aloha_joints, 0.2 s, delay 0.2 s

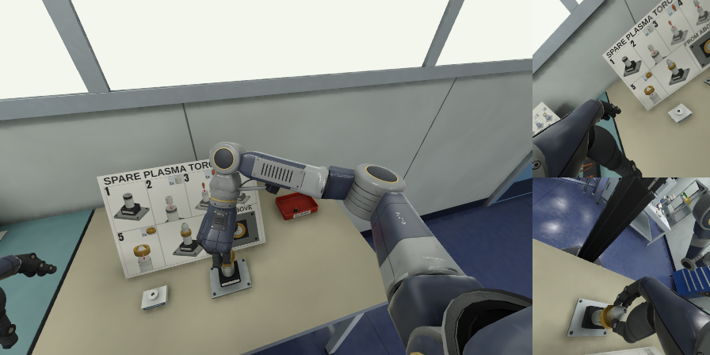R joints 17 83 -81 76 112 -95 -99, 423 -7 145, 16 7 -99, -92 38 -12, 18, tips 15 29 124, 24 62 126, 6 62 126, -10 43 56, -22 42 51. L joints 85 61 -53 126 66 -101 20, 378 333 212, 0 0 -100, -100 0 0, 96, tips 15 12 123, 21 -106 124, 4 -106 125, -13 -107 122, -28 -104 102. Torso joints 542. Base. Camera 116 -23 615, 75 -21 -63, -27 -96 0
[1.477, 1.062, -0.929, 2.202, 1.151, -1.767, 0.354, 1.00, 0.015, 0.012, 0.123, 0.021, -0.106, 0.124, 0.004, -0.106, 0.125, -0.013, -0.107, 0.122, -0.028, -0.104, 0.102, 0.293, 1.454, -1.410, 1.332, 1.959, -1.660, -1.719, 0.19, 0.015, 0.029, 0.124, 0.024, 0.062, 0.126, 0.006, 0.062, 0.126, -0.010, 0.043, 0.056, -0.022, 0.042, 0.051, 0.542, 0.000, 0.000, 0.000]

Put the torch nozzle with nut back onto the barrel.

[1.477, 1.062, -0.929, 2.203, 1.151, -1.767, 0.354, 1.00, 0.015, 0.012, 0.123, 0.021, -0.106, 0.124, 0.004, -0.106, 0.125, -0.013, -0.107, 0.122, -0.028, -0.104, 0.102, 0.293, 1.443, -1.415, 1.327, 1.950, -1.657, -1.729, 0.04, 0.018, 0.051, 0.117, 0.022, 0.049, 0.122, 0.006, 0.051, 0.121, -0.010, 0.042, 0.056, -0.021, 0.042, 0.051, 0.542, 0.000, 0.000, 0.000]
